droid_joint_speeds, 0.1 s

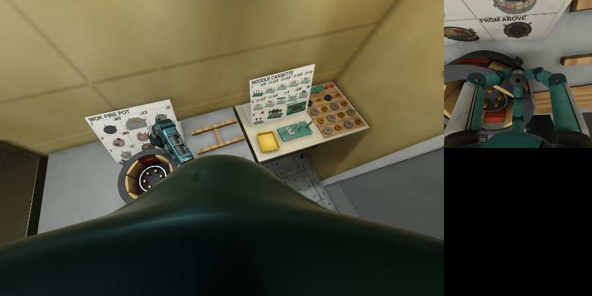R joints -33 20 78 26 -68 138, 448 289 135, -1 -1 -100, -32 -95 1, 26, tips 0 -22 152, 19 11 152, -18 10 152. Torso joints 839. Base. Camera 89 -1 911, 41 -1 -91, -2 -100 0

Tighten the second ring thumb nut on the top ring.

[0.12, 0.47, -0.78, 0.56, -1.08, -2.08, 0.81, 0.000, -0.010, 0.001, 0.013, 0.001, -0.002, 0.000, 0.000, 0.000, 0.000, 0.000, 0.000, 0.00]
